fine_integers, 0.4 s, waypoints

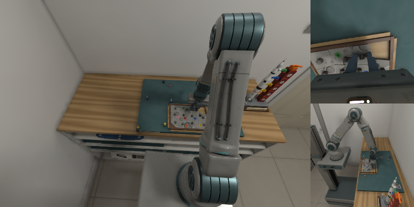R 477 -36 46, 0 0 -100, -2 -100 0, 24. Base. Camera -4 158 756, 57 6 -82, 10 -99 0
47693,-3554,4573,-31390,311,78,2409,0,0,0

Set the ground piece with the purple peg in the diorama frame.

47922,-3744,6338,-31357,296,67,2409,1,0,0
